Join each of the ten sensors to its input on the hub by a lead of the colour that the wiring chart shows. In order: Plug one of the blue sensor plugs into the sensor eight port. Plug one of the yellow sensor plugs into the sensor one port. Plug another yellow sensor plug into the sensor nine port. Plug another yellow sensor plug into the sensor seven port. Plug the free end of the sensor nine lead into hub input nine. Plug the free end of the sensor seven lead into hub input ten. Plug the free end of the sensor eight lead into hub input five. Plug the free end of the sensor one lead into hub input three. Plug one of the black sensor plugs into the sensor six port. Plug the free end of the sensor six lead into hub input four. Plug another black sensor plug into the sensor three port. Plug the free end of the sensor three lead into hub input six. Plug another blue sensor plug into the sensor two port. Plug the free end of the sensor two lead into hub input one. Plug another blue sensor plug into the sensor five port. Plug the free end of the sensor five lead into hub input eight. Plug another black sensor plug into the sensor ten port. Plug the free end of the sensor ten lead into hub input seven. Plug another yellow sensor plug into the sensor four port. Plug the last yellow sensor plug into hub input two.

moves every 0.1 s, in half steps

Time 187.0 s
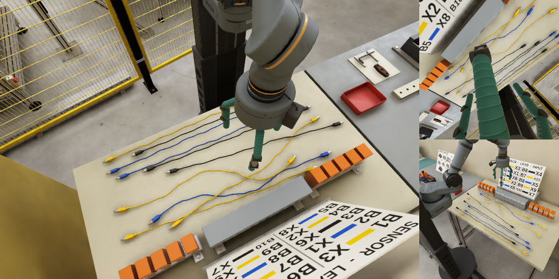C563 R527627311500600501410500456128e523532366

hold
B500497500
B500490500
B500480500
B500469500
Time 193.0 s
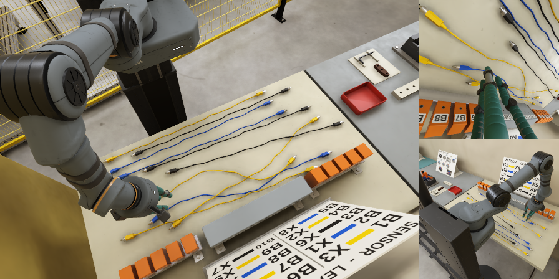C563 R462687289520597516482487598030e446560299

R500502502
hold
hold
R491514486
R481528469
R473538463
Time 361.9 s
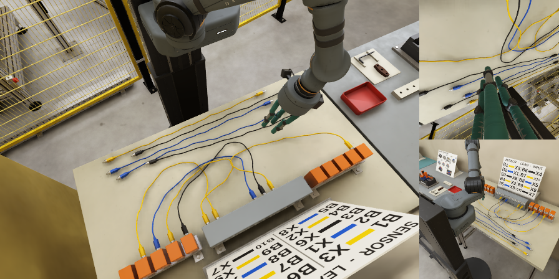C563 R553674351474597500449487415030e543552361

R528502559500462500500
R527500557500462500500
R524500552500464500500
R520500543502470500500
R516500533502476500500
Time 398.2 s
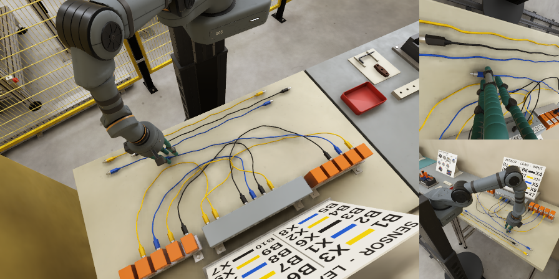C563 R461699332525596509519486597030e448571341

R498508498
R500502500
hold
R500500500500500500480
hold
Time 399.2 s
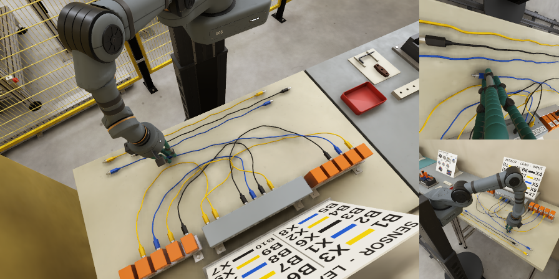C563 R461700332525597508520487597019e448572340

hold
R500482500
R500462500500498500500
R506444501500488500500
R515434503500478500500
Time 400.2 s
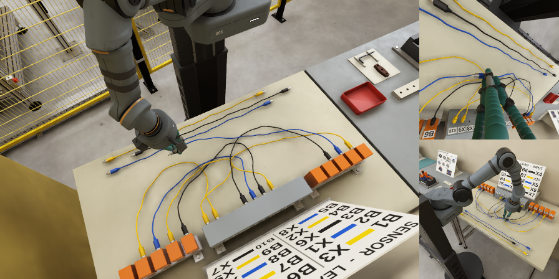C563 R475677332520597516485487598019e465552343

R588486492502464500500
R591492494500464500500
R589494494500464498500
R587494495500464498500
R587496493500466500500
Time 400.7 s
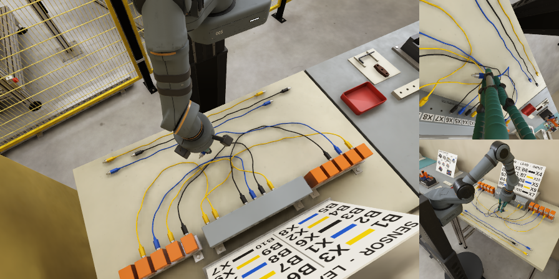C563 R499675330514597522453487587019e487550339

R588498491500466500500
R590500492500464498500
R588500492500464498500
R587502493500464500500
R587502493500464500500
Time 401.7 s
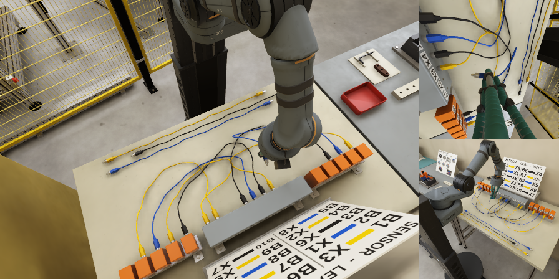C563 R547676325497596526408487537019e531559338

R566534483498464498500
R547544479498466498500
R526542478498472498500
R512532481498478498500
R504518489500488498500
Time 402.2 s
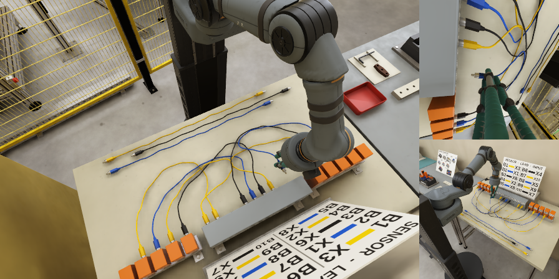C563 R558686320490597524401487510019e543571336

hold
hold
R500498500498500500500
hold
hold
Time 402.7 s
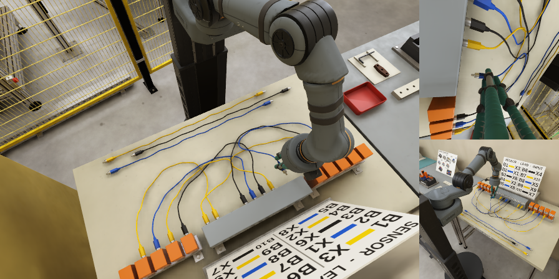C563 R559686320489597523401487508019e543572336

R507502484502498502500
R514502470502496502500
R514502470
R511500477
R510500479
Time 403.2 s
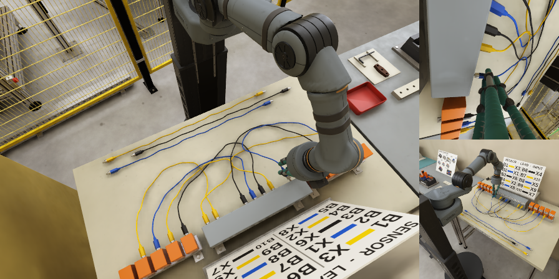C563 R561687314488596524401486506019e545577334

R510500481
R509500477
R513500475
R511500475
R510500479493498497500
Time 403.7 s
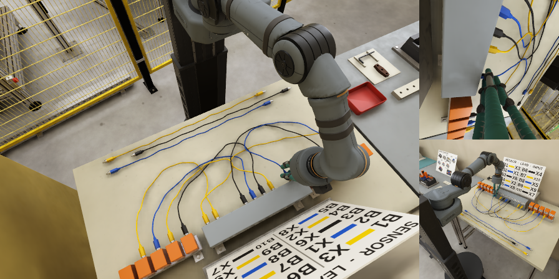C563 R563687312488596526401486506019e547582333

R503500493
R498500502
R497500505
hold
hold
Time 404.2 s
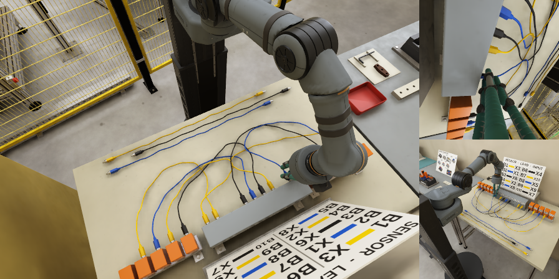C563 R563687312489597523401487506019e546578334

R499500504502500500510
R499500504502500500506
hold
hold
R500498500
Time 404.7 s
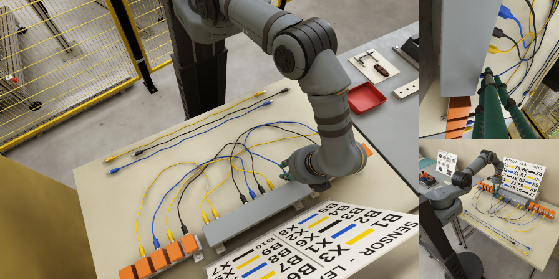C563 R563687312489596524401487506025e546579334

R498486502
R497470505500498500500
R491456514500490500500
R486450528500480502505
R482460541500470502500e492446530
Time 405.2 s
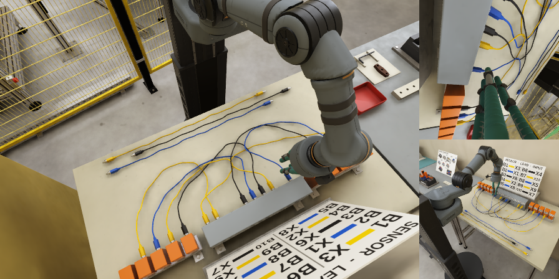C563 R561678315487597522401487498027e545569337

R481472553500464500500
R481484560502464500500
R483492563502464502500
R488496564500464502500
R488498566500464502500
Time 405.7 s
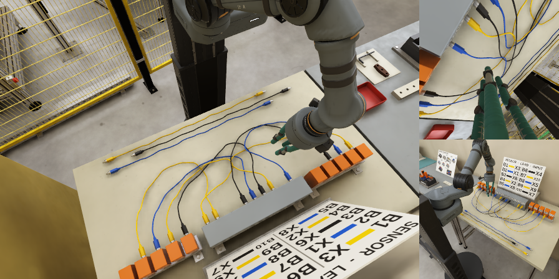C563 R556674331480597516407487465030e545557347

R488498566502464502500
R488500564502466500500
R490502564502466500500
R490502564502464502500
R490502564500464502500
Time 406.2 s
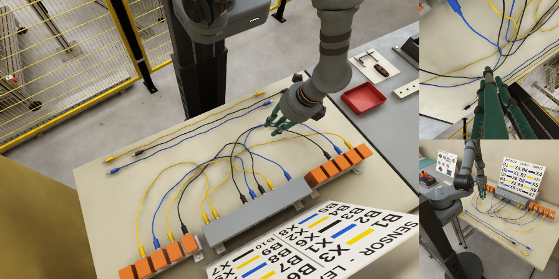C563 R553674349476597509425487436030e548550359

R490502566500464500500
R490504566502466500500
R490506564502466502500
R491510561502464502500
R492514563502464500500
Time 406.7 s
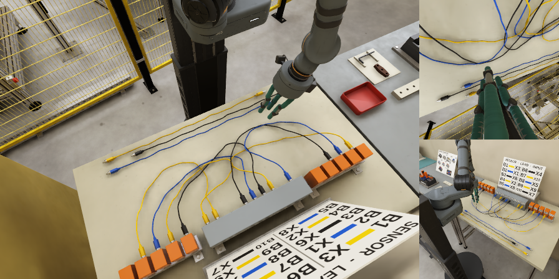C563 R550676366474597500451487414030e554548372

R489520562500464500500
R490526558500464500500
R493532551502466500500
R493534543502466502500
R495532532502470500500
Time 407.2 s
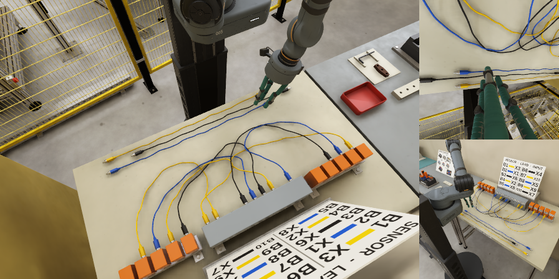C563 R548683381475596491483486403030e559553388

R497526523502478500500
R497514513502488500500
hold
hold
hold
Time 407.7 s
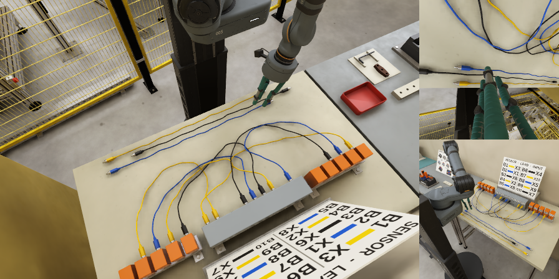C563 R547687384476597489493487401030e559556392

R512514510
R523530521
R531540528500498500500
R530542526
R521540520
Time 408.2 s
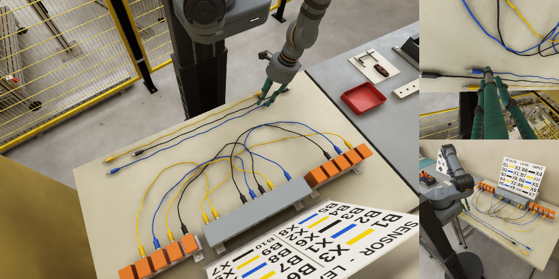C563 R553695389476596489494487401030e566564397

R512536510
R507526505
R504516501
hold
R502506500500498500480
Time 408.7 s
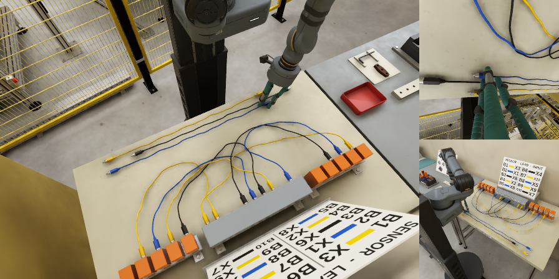C563 R555700391476597489494487401030e568570398

hold
hold
R500504498
hold
hold
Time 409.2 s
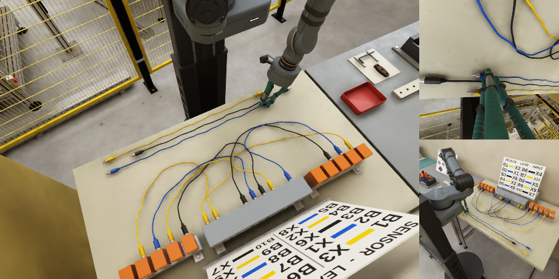C563 R555700391476597489495488401019e569570398

hold
hold
R499490496
R499474496498502500500
R499456496498512500500
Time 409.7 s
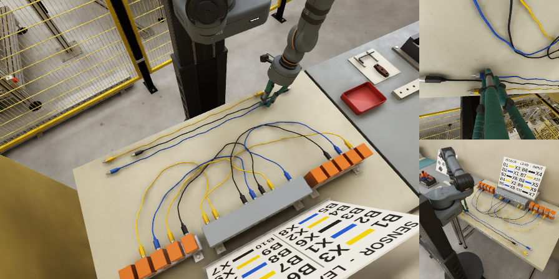C563 R555698391476597489494487401019e568567398

R501444496500522500500
R503440487500530500500
R506438474500534502500
R508442463500536502500
R511450457500536502500
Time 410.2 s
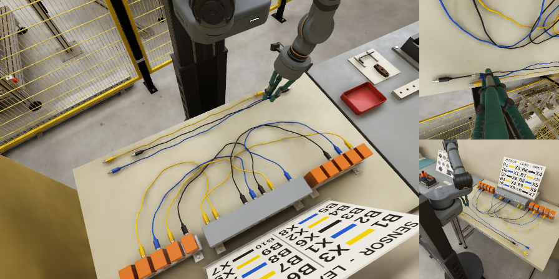C563 R556682386475597496468487406019e565552389

R514464446500538502500e472476441
R517474439500538500500
R518484434498536500500
R520488432498536500500
R520494432498536500500
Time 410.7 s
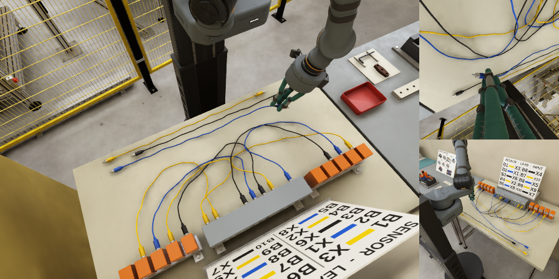C563 R561675370474596505437487423019e559549373

R520496432498536500500
R518500433498536500500
R520502432500536500500
R520502434500536500500
R520504434498536500500
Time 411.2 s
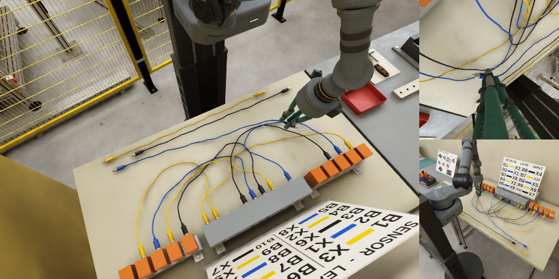C563 R566675351477596515415487449019e557554359

R520506434498536498500
R520510434498534498500
R521518436498534500500
R519528440498536500500
R518538453498536498500
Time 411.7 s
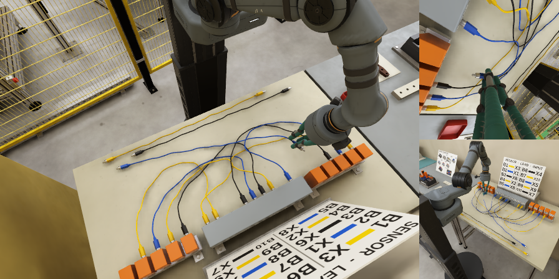C563 R572679334482596521403486481019e556565347

R515540466498536498500
R513534475498530498500
R511526483498522498500
R506514492500512498500
R502504498
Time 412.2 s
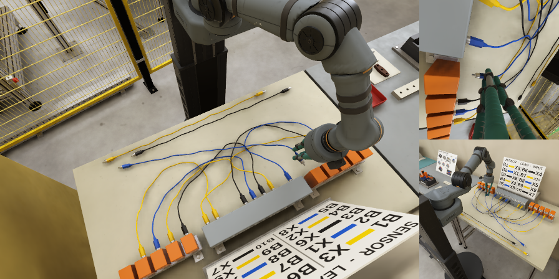C563 R575687328488596524401486504019e556574341

hold
hold
hold
hold
hold
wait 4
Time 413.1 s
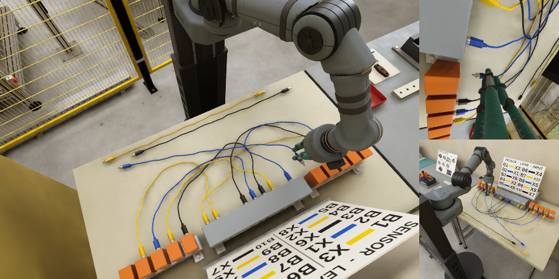C563 R575687328488596524401487505019e556574341

R507500484498500500500
R513500468
R515502468
R513502477
R510500479
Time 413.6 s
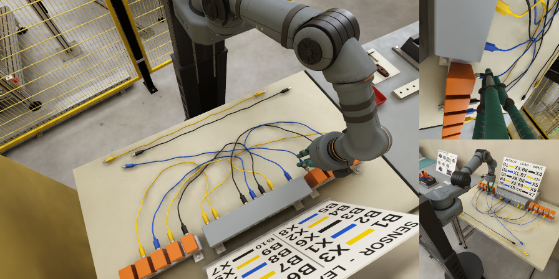C563 R578687321488596524401486505019e557579340

R508498480
R509500477498500498500
R510500473
R509500475
hold
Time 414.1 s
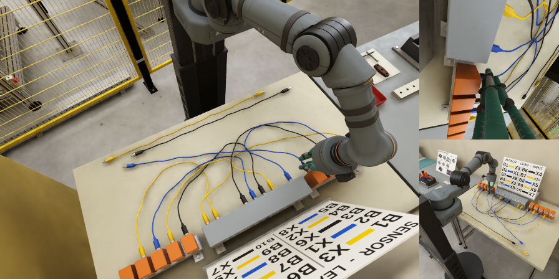C563 R579687319488596525401486505019e558583339

R501500494
R498500502
R497500505
hold
hold
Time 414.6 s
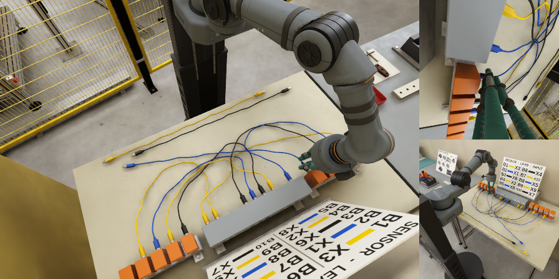C563 R579687319489597523401487505019e557580339

R497498503500502502510
R497498503500502502506
R500500502500500500500
hold
R500500502
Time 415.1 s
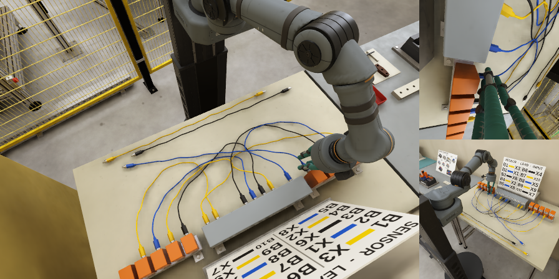C563 R579687320488597523401487505025e557580339

R498488502
R497474503
R494462512500510500500
R490454521502522500505
R482458531502530500500
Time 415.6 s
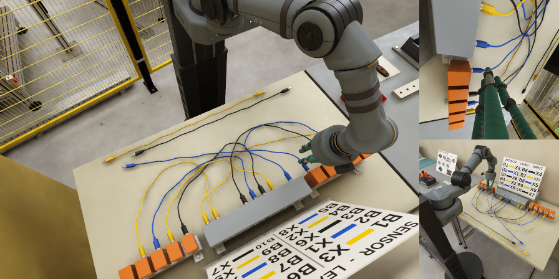C563 R577678323491597524402487516027e555571341

R474468539502534500500
R464480539500536502500
R457488536500536502500e453460510
R453494535502536500500e450466505
R450496532502536500500e452468505
